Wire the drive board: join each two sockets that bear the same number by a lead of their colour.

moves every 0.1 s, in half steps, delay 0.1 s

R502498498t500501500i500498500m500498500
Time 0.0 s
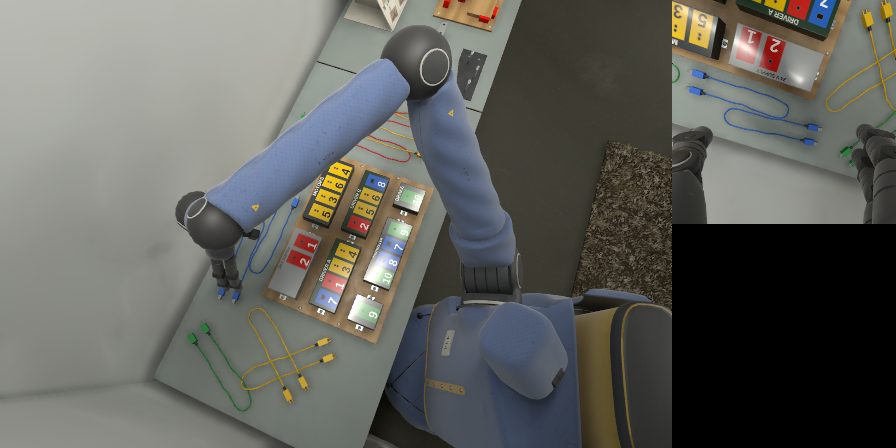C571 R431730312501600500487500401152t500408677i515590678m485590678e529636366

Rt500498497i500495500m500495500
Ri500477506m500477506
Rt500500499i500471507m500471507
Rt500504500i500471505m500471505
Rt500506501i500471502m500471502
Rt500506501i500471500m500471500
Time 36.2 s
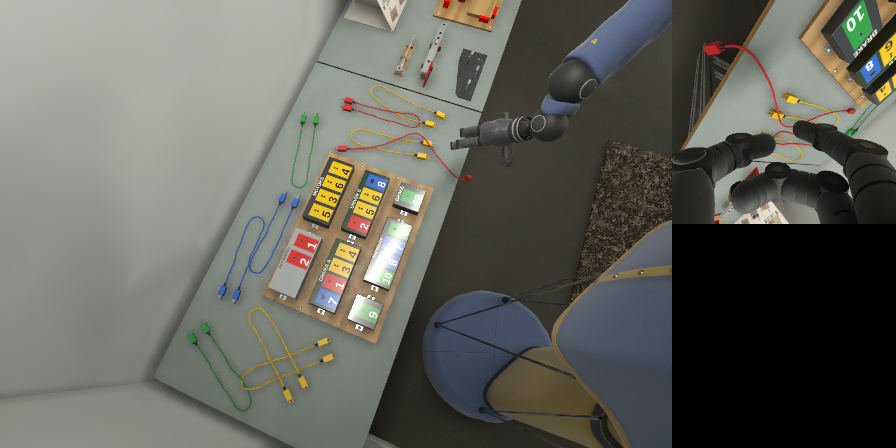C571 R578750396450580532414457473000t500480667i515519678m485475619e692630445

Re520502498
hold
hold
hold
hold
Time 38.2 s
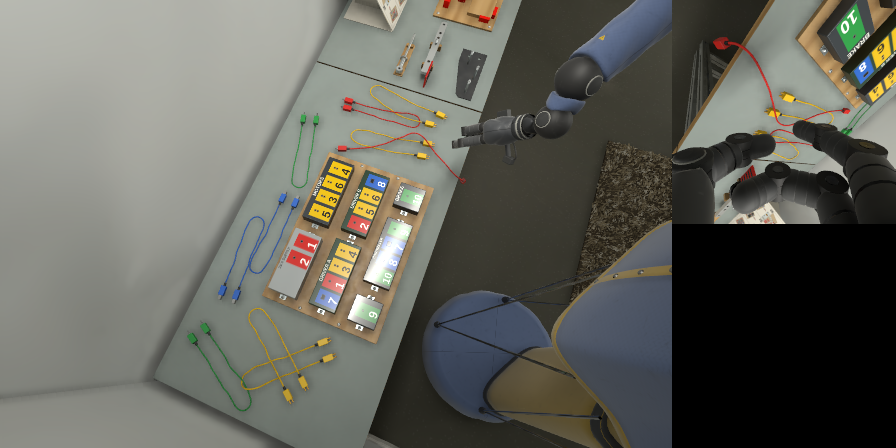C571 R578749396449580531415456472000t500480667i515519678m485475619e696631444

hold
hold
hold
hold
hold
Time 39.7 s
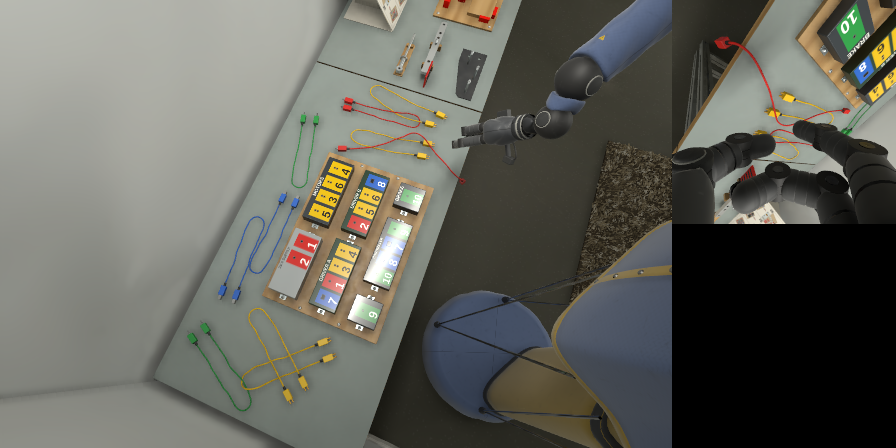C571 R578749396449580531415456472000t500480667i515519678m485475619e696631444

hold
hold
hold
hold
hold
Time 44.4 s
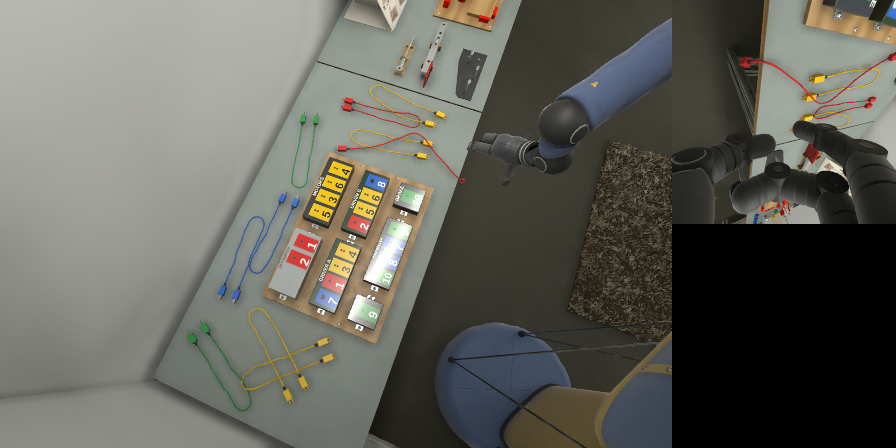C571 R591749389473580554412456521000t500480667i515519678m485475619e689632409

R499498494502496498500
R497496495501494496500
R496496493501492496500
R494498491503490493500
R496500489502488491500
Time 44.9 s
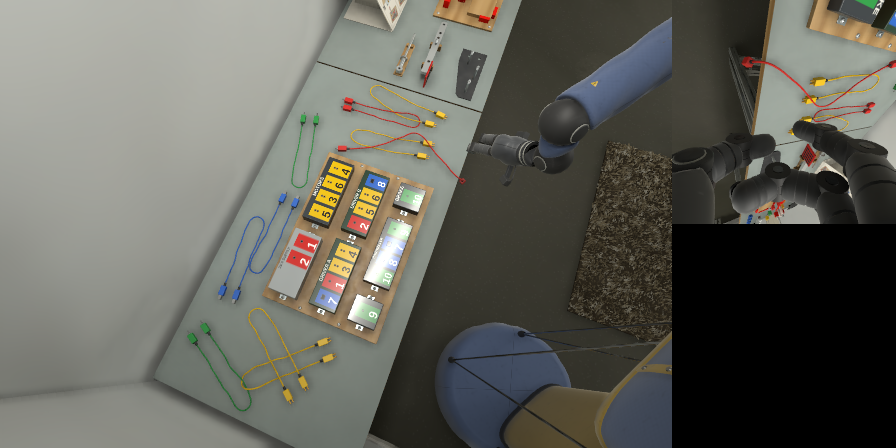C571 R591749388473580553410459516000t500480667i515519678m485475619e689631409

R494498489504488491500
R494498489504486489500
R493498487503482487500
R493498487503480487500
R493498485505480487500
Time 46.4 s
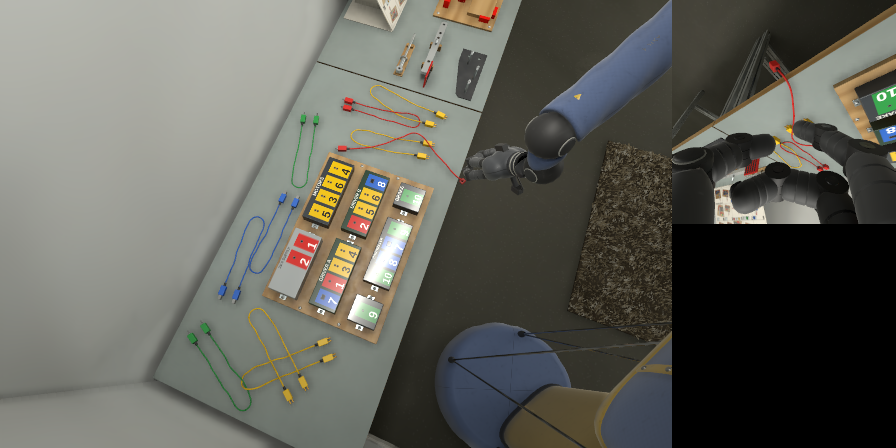C571 R585751379474584549413502450000t500480667i515519678m485475619e674626408

R490500480509460474500
R492500479509460474500
R492498479509458474500e474484495
R492498481511456473500e473480497
R490498482510454471500
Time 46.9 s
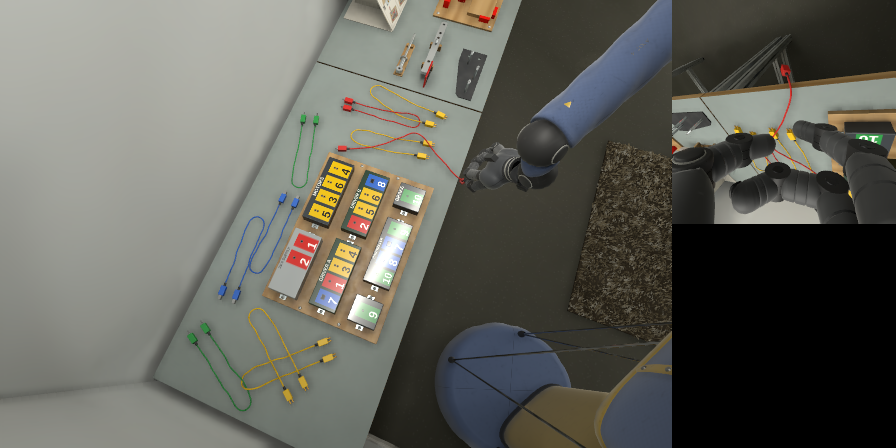C571 R583751375476585547440525424000t500480667i515519678m485475619e665623407

R492500481510456471500
R492498481510454469500
R494498483510452469500
R494498483510450469500
R494498483512450469500e468482492
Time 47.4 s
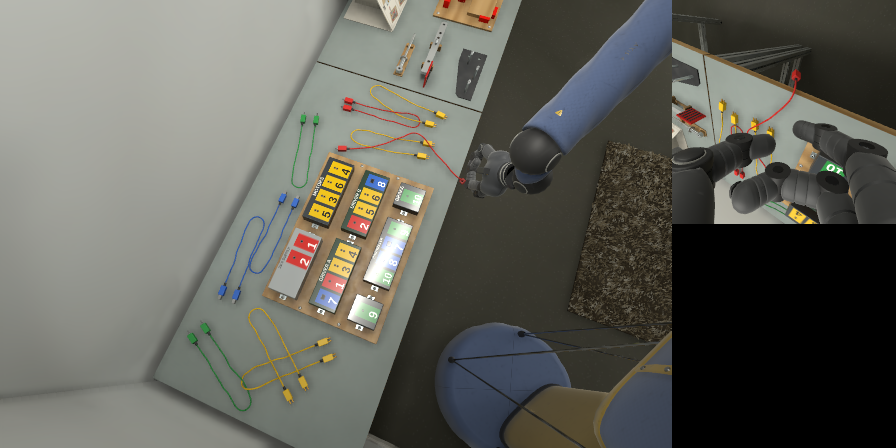C571 R581752371479586546486543411000t500480667i515519678m485475619e656619405

R495498485512450469500e463476491
R495496485512450467500e465482491
R497498484509448465500e474484491
R497494484510448467500e472478491
R500496488512448467500
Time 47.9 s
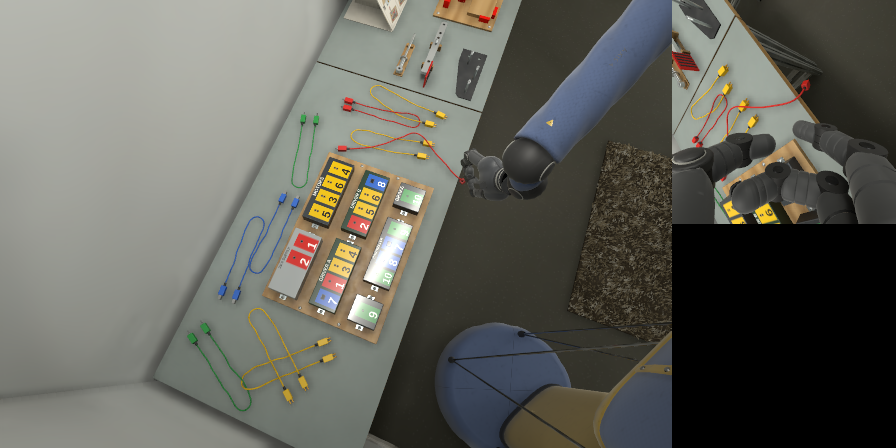C571 R580752368483587545539548422000t500480667i515519678m485475619e646613402

R498494488511448465500
R498496488509448465500
R498496488509448465500
R500496490509446465500e469476486
R500494492509448465500e466476484
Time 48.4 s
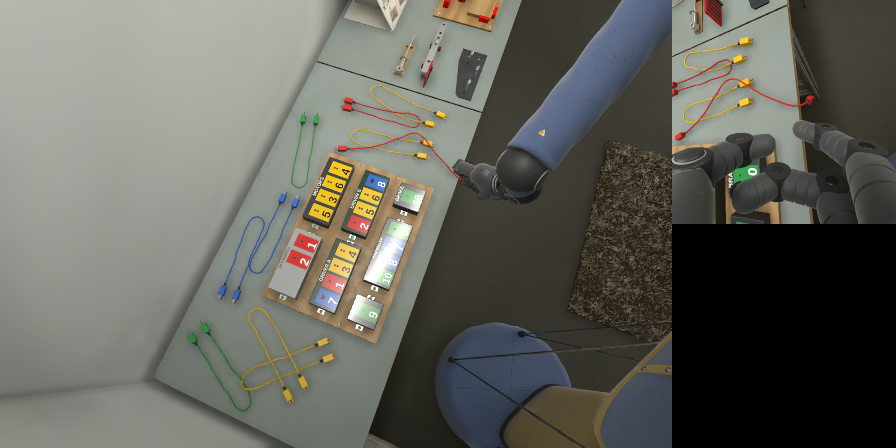C571 R580751366487588546583536456000t500480667i515519678m485475619e637608398

R501492494509448465500e471478486
R500492492509448465500
R501492494509448465500
R501492496509450463500
R502490498509450463500e470478482
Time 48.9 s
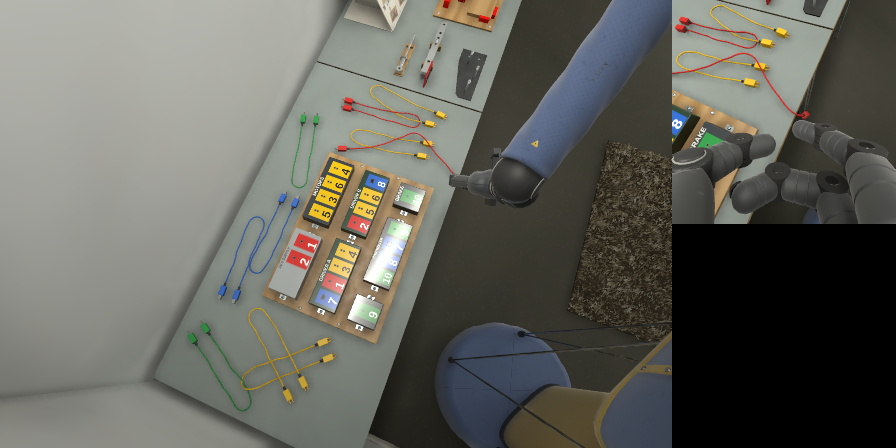C571 R581750365491587549600508503000t500480667i515519678m485475619e628602393

R502490498507450464500e469478480
R504490497507450464500e472478481
R504488497507452466500
R504490499507454466500
R504490499507454464500
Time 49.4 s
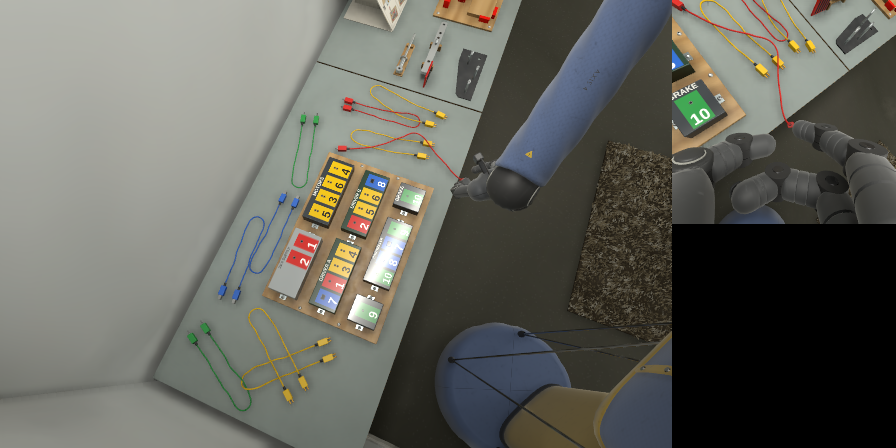C571 R582748365496585552586477545000t500480667i515519678m485475619e619596388

R502488502507454464500e474480481
R502488502505458466500e473478479
R502488502505458466500
R502486502505458466500
R502486502505460466500
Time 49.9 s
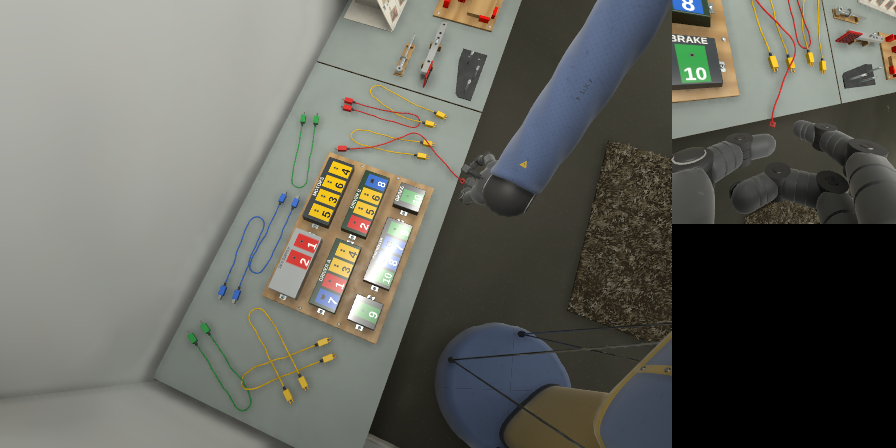C571 R583746367500583556551452571000t500480667i515519678m485475619e611591382

R503486504503462467500e477484478
R503488504503464467500
R503486504504466469500
R503486504504466471500
R505486503504468471500
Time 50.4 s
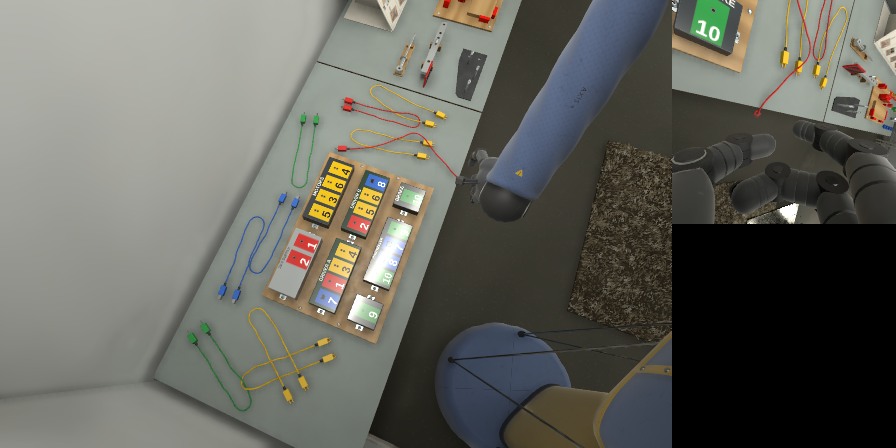C571 R583743368504580560509440579000t500480667i515519678m485475619e605587376

R505486503502470471500e482486481
R503486504502472471500
R501486504503472473500
R503488504503474475500
R503488504501476475500
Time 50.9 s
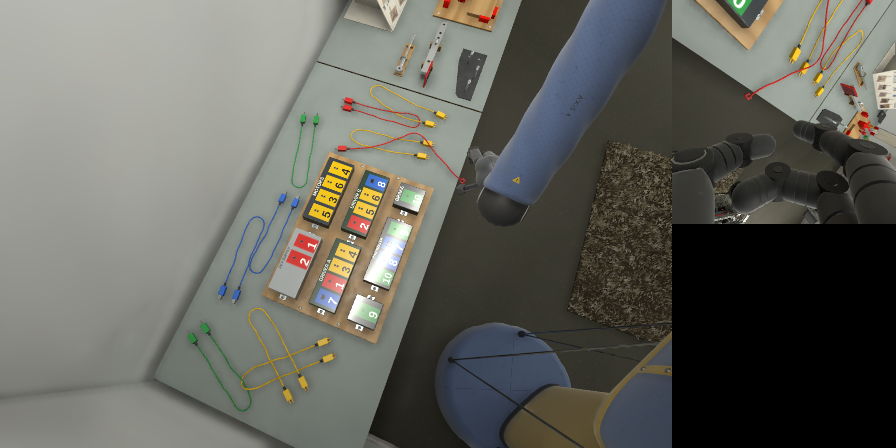C571 R584740370507577564472440575000t500480667i515519678m485475619e600583371

R503488504501478477500e487490484
R501486504501478477500
R500488502502480479500
R502488500502482481500
R502490502502484481500
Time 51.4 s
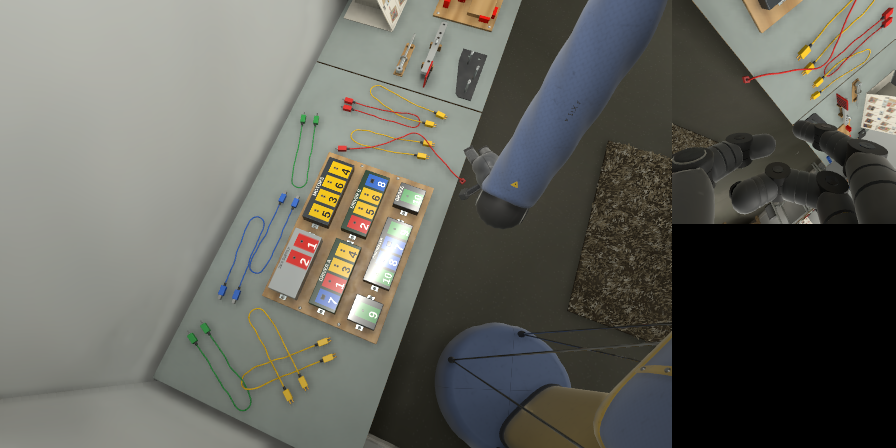C571 R585737372509574566447447566000t500480667i515519678m485475619e597580366

R502490502501486484500
R500490502501488485500
R500490500502488487500
R500492500502490487500
R500494498500492490500e494496493
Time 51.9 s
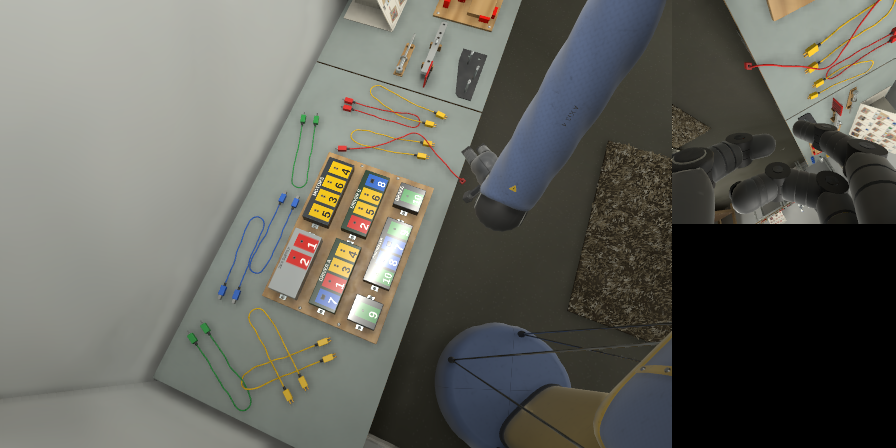C571 R585735373511572568432455558000t500480667i515519678m485475619e594579363

R500494498500492492500
R500494498501494494500
R502494500501496496500
hold
hold
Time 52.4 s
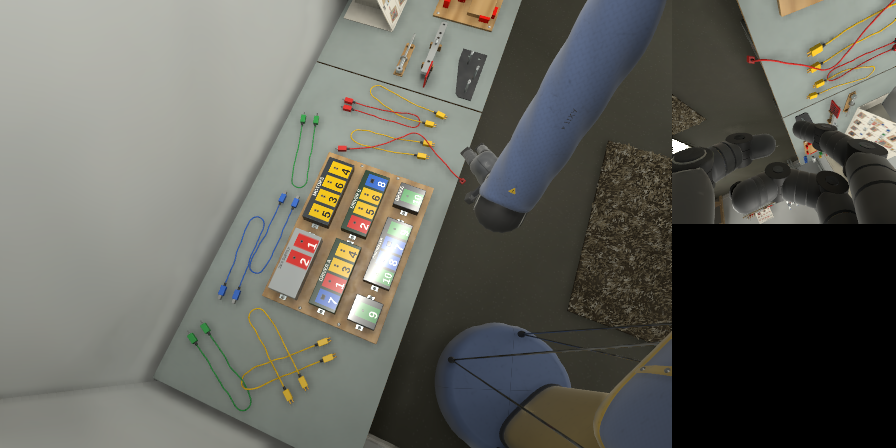C571 R585734374512571569427459554000t500480667i515519678m485475619e593578361

R499498496
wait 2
R499502496
R500524498
R502546498e497554515
R502554498500500498500e503568524
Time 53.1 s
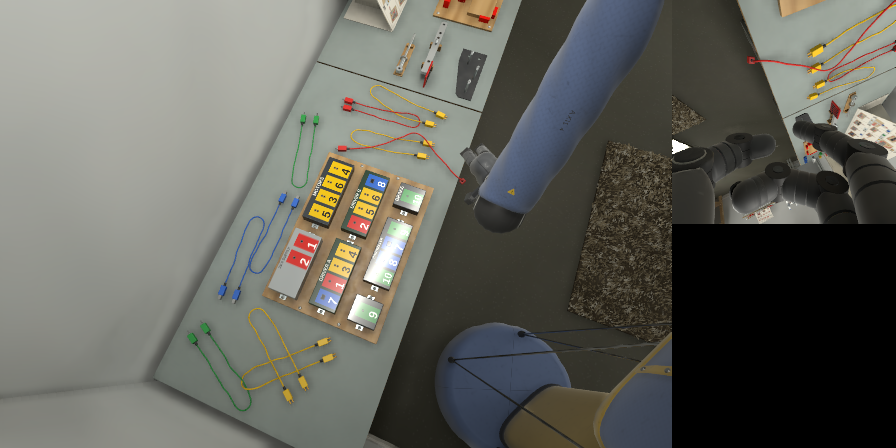C571 R585736374512571569427459554000t500480667i515519678m485475619e592580362

R501550496e504564522
R499540496e503552516
R501530496e505540513
R499514496
hold
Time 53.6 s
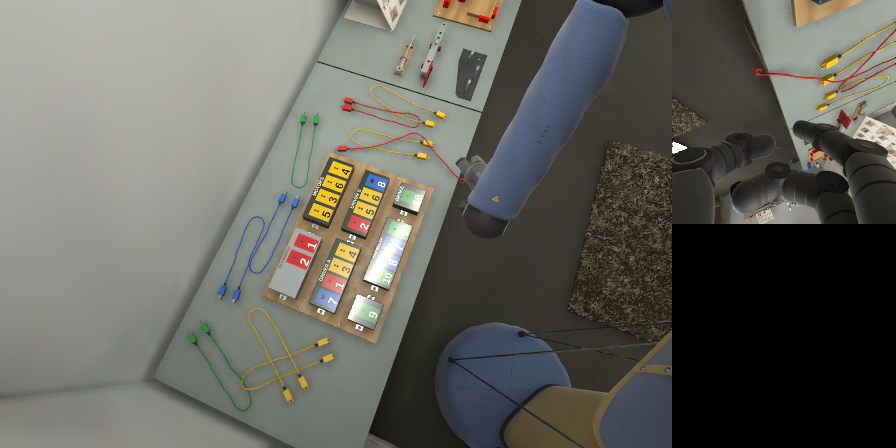C571 R586748374513571569426460555000t500480667i515519678m485475619e592594365

hold
hold
hold
R499500496
R497502495499498504500
R490508490497498507500e513510516
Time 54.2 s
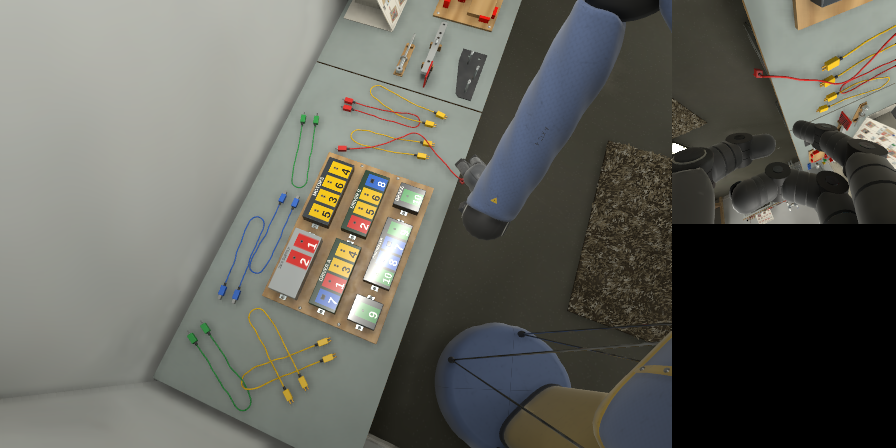C571 R585750373512571569426460554000t500480667i515519678m485475619e592595365

R485512487496498511500e521518524
R478518482495498515500e521524524
R473520479493498518500e529526531
R469522476492498522500e531532532
R466524474493498526500e538534537
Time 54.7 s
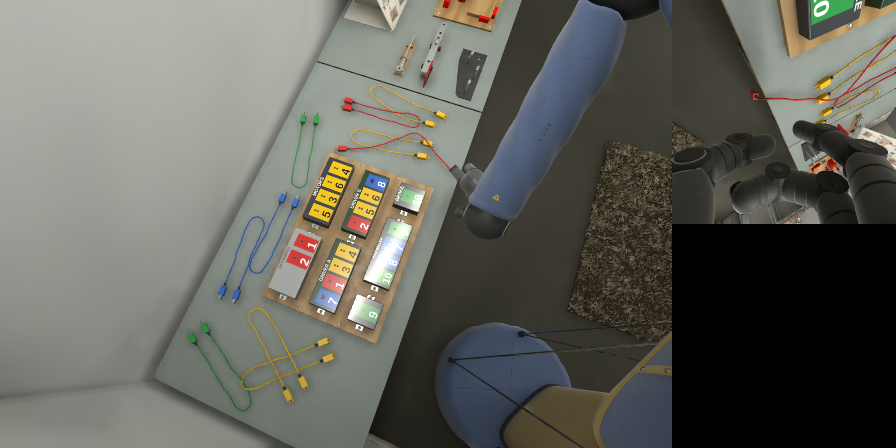C571 R580754370502575566431454555000t500480667i515519678m485475619e596599370

R459522472492500530500e545540542
R455520470491500535500e552546546
R454514475491502537500e561548549
R458514476492504538500e563556550
R461506479492506540500e572558553
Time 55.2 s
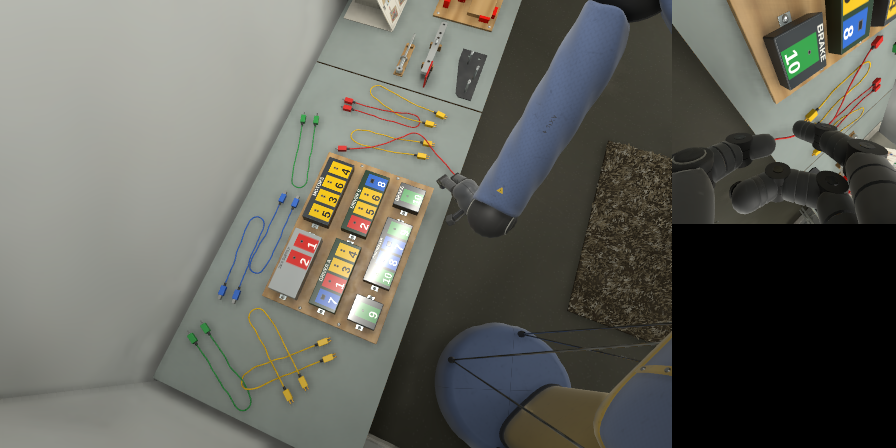C571 R569760363482578559446441561000t500480667i515519678m485475619e606610379

R470504484492510540500e577562550
R482500489492512540500e585562546
R493500493493514538500e587566546
R504500497493516536500e590564543
R511496502493518536500e595562536
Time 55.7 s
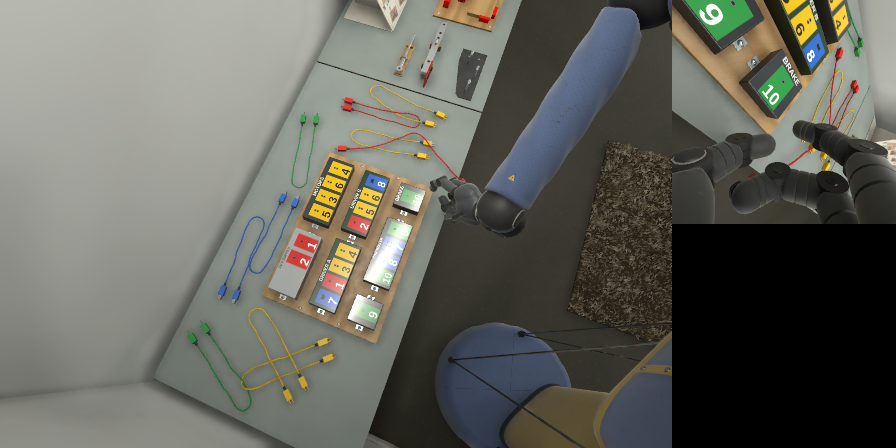C571 R563762360463573557475433570000t500480667i515519678m485475619e623626391

R516494507495520538500e595560536
R523492512497522535500e594560530
R528488515497522535500e597550525
R532484518499522533500e590540520
R537482521501522533500e579530515
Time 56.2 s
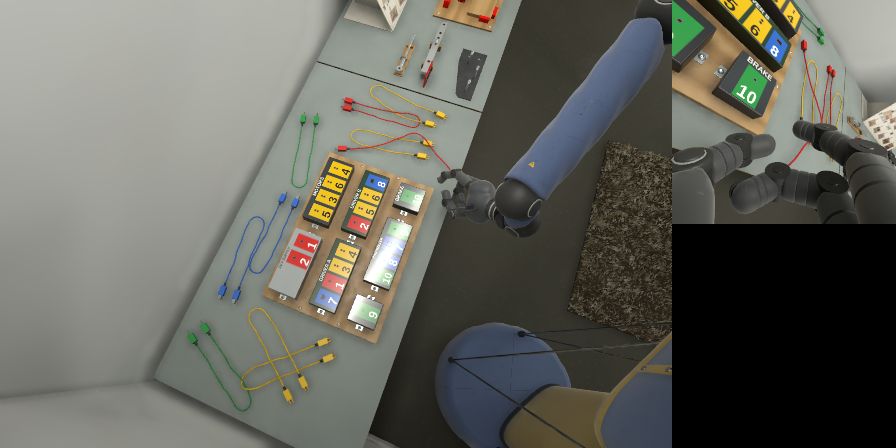C571 R567760365453563562510434575000t500480667i515519678m485475619e647643399

R539480521502522530500e566522513
R539480521504522528500e557514509
R541478522504520528500e546510505
R541478522505518525500e538506505
R539478523506518521500
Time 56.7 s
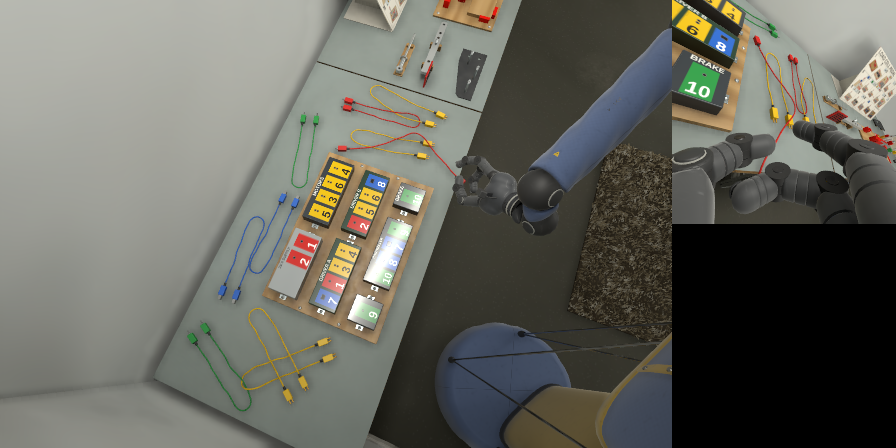C571 R578756373452551571540440570000t500480667i515519678m485475619e671655402

R542478524506518519500
R541482520506514517500
R534482518505512515500e531504500
R529484514504512511500
R527488511506510509500
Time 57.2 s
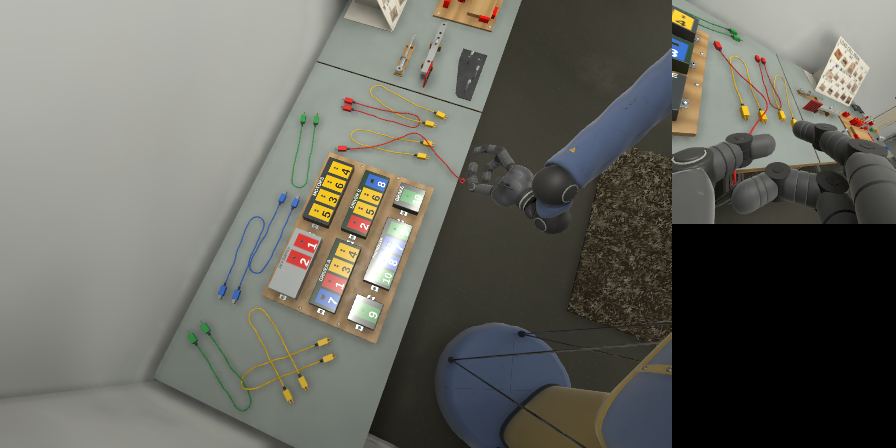C571 R588751380455541580558445561000t500480667i515519678m485475619e684660402

R520490508506506507500
R513492503503504504500
R506494501
hold
hold
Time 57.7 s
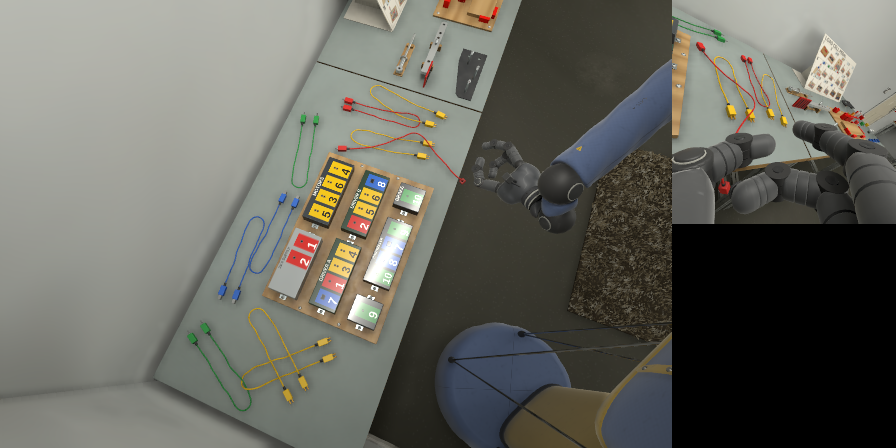C571 R592749383457538582562446557000t500480667i515519678m485475619e690662402

hold
R497522496500500502500
R497548496
R497556495
R499550496502502500500
R499538496
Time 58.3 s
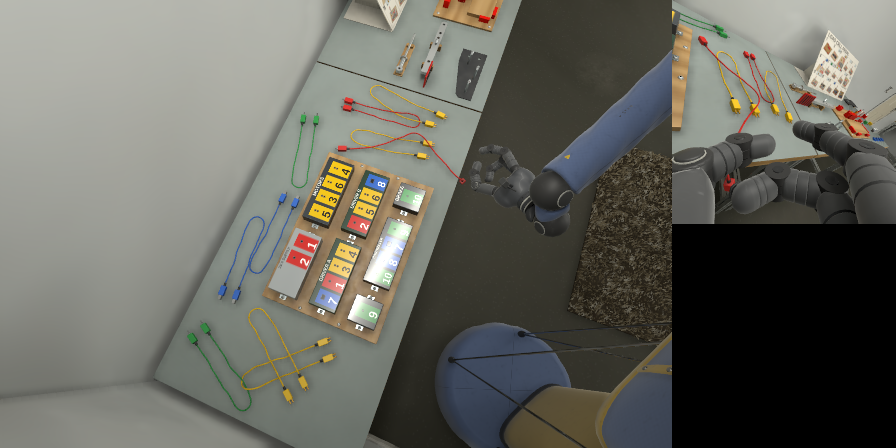C571 R592757383457537582563447557000t500480667i515519678m485475619e683663401

R501530496
R499514496
hold
hold
hold
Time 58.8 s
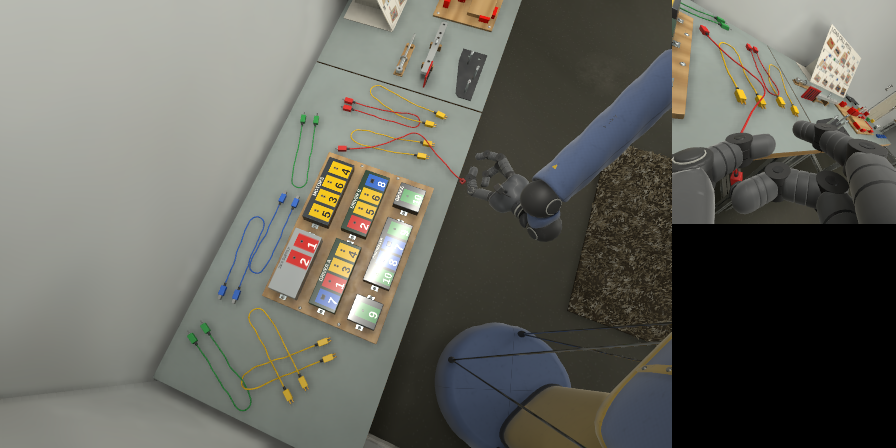C571 R592764383458536583563447556000t500480667i515519678m485475619e679666399

R510532490
R517568484
R517590484500498498500
R512588487
R508580490
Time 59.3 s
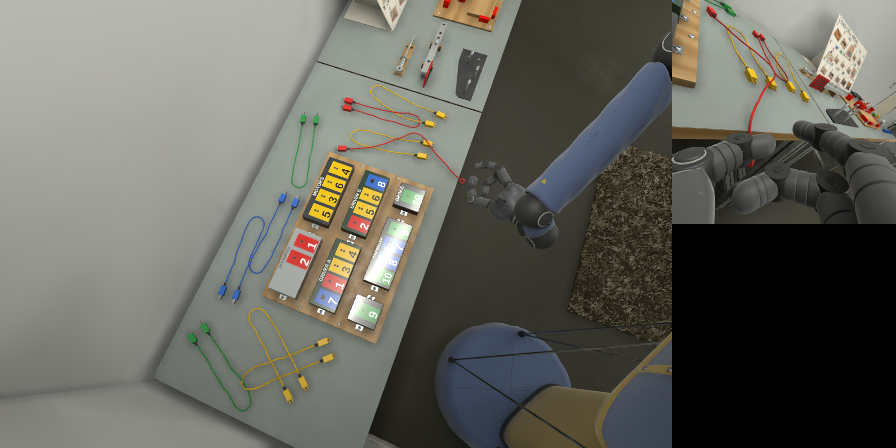C571 R595778381457537583563446557000t500480667i515519678m485475619e672670396

R507566493
R503550495
R501536496
R499518496
hold
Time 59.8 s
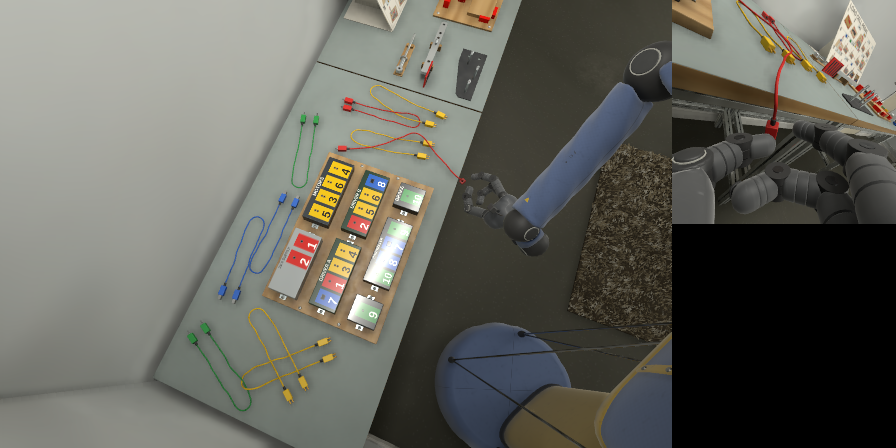C571 R596793380457537583563446556000t500480667i515519678m485475619e660676391

hold
hold
R493500495503512504500
R485502497507524505500
R487504497507528507500
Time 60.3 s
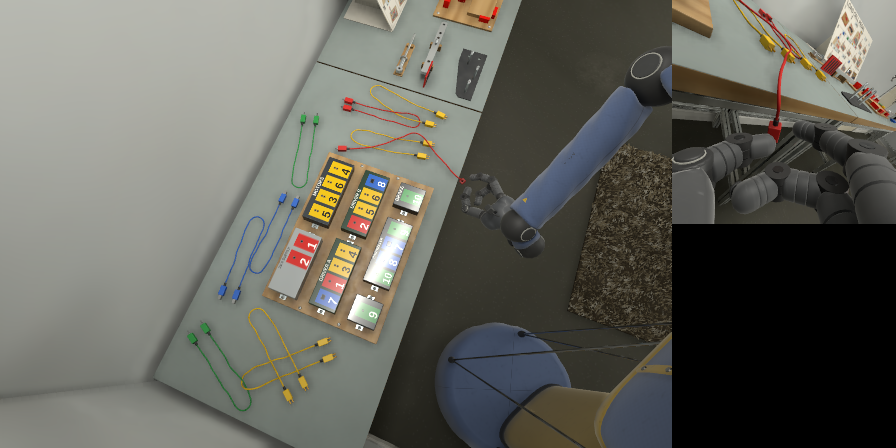C571 R595794380462535585566446552000t500480667i515519678m485475619e662679390

R485502499507528507500
R485502497507528507500
R485504499507528507500
R486504503507516505500
R487504507
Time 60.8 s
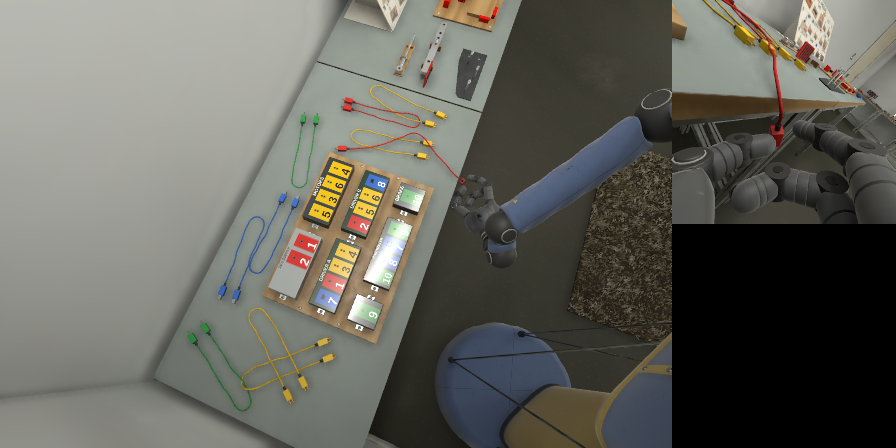C571 R591795380484529594580448530000t500480667i515519678m485475619e677700379

R490500510
R496498509500500500500
R499496506
R500494502
hold
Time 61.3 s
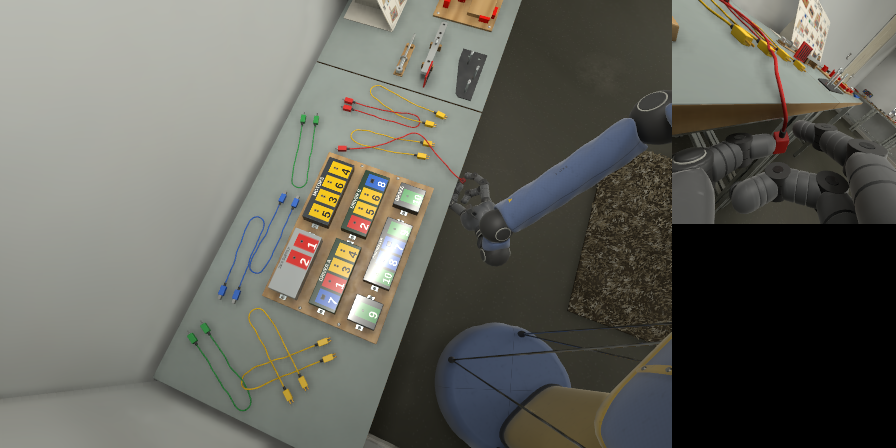C571 R590796383484528595580447529000t500480667i515519678m485475619e675700378

hold
R500498498
hold
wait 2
Ri500491497
hold
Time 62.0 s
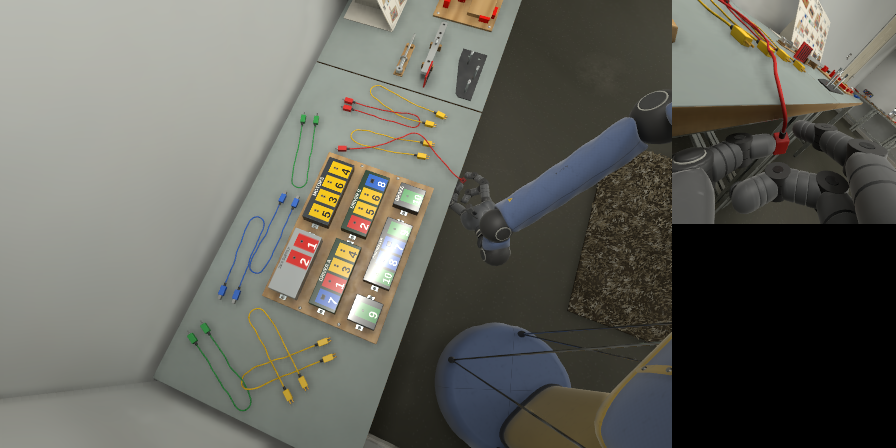C571 R590796383484528595580447529000t500480667i515519678m485475619e675700379

Ri500491497
Ri500491496
Ri500491496
Rt500500499i500491496
Rt500500499i500492496
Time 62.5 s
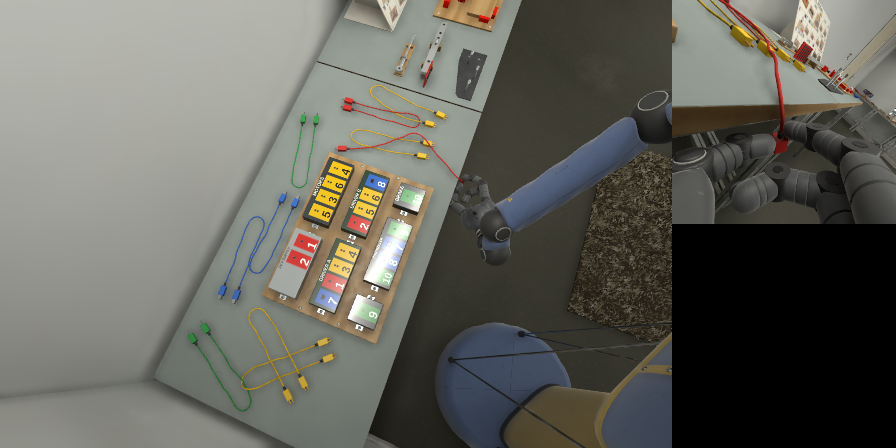C571 R590796383484528595580447529000t500479667i515507674m485475619e675700379

Rt500499499i500492496
Rt500500499i500492496
Rt500501498i500492495
Rt500504498i500492495
hold
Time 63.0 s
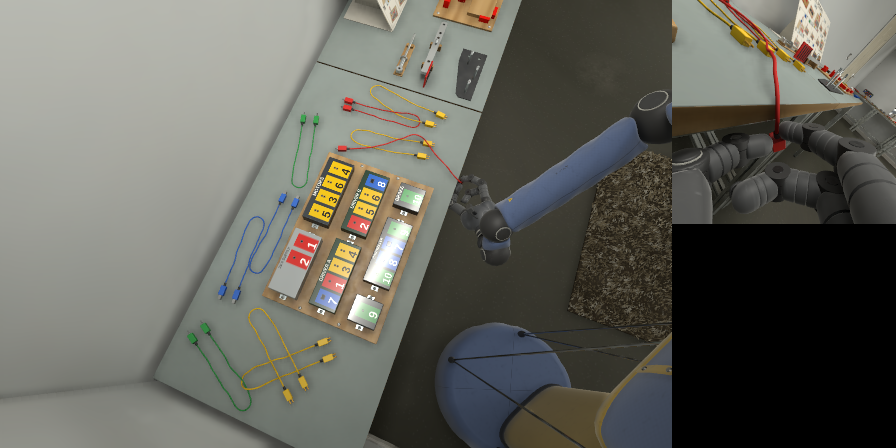C571 R590796383484528595580447529000t500477666i515503672m485475619e675700379

hold
R509492494
R520484490e518492511
R528470486
R527456484t500504500i500496499
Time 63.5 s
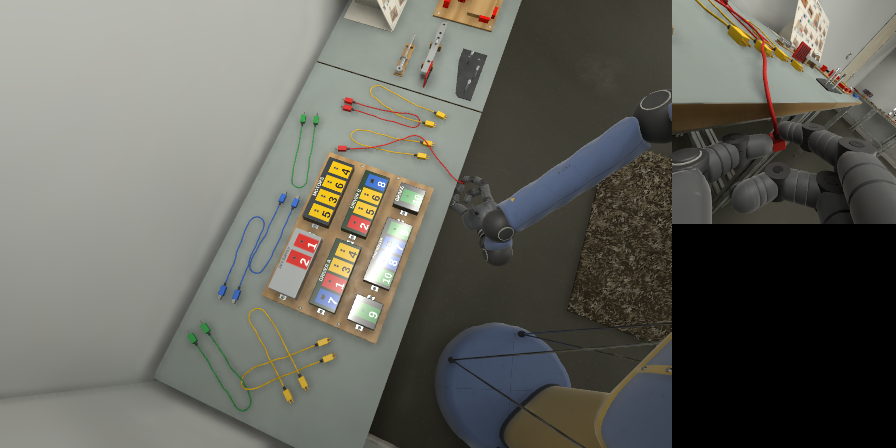C571 R592795382484528595580447529000t500477666i515503671m485475619e677700379

R520446490t500505500i500496500
R511446492t500501501i500501502
R503462495t500499501i500501501
hold
Ri500501500e493492506
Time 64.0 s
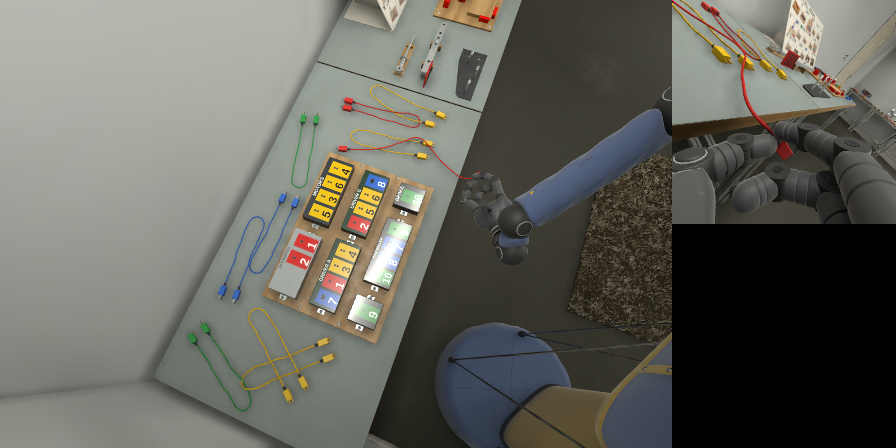C571 R596783380484528594580448530000t500481666i515498670m485475619e687698382

Ri500501500
hold
hold
hold
hold
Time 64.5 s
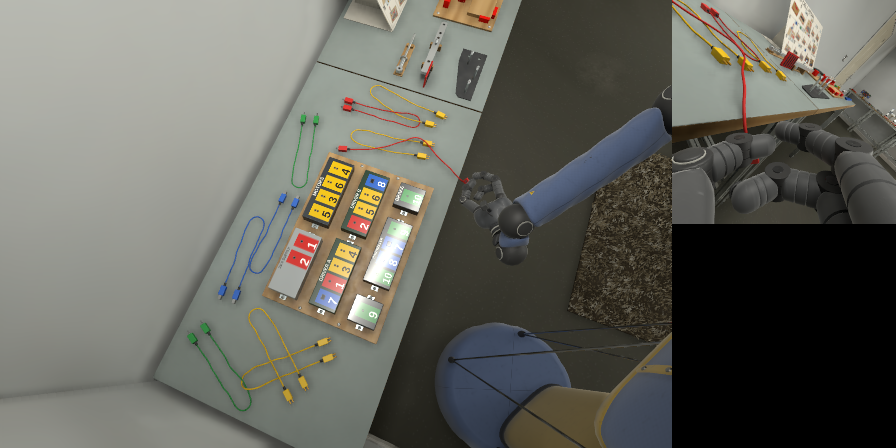C571 R596783380484528595580447529000t500480667i515500670m485475619e687697382

hold
hold
hold
hold
hold
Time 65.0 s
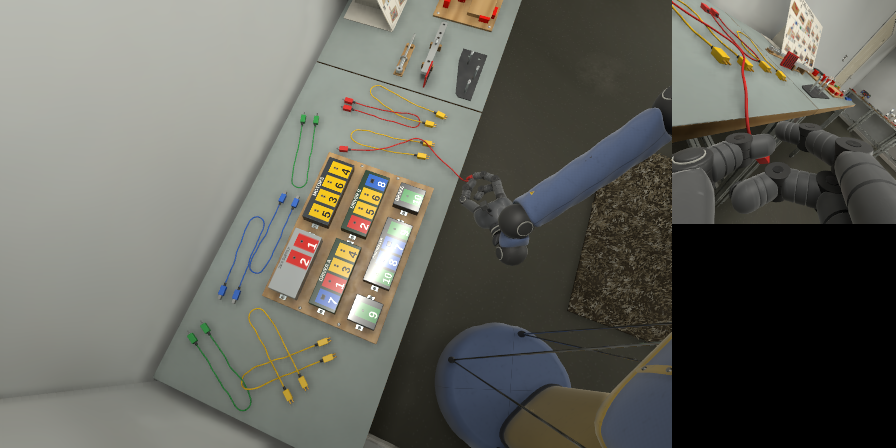C571 R596783380484528595580447529000t500480667i515500670m485475619e687697382

Ri500509504
hold
Ri500509504
Ri500509503
Ri500509503
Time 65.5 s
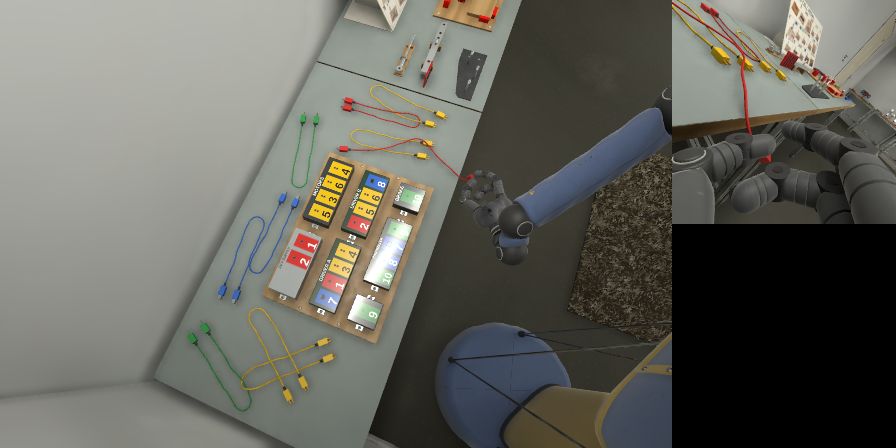C571 R596783380484528595580447529000t500480667i515508674m485475619e687697382

Ri500509503
hold
hold
hold
hold
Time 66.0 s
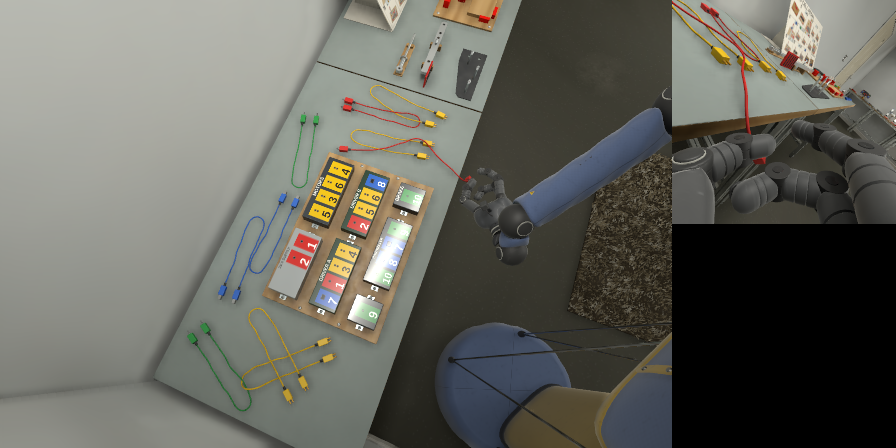C571 R596783380484528595580447529000t500480667i515518678m485475619e687697382

hold
hold
hold
hold
hold
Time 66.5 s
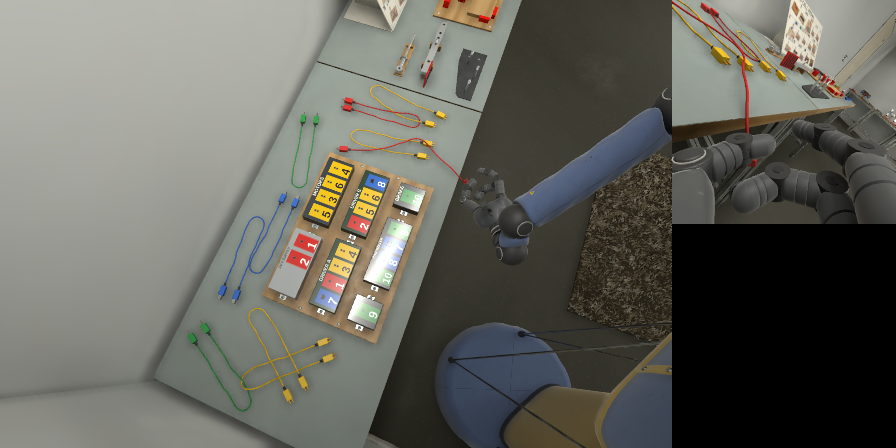C571 R596783380484528595580447529000t500480667i515518678m485475619e687697382

hold
hold
hold
hold
hold
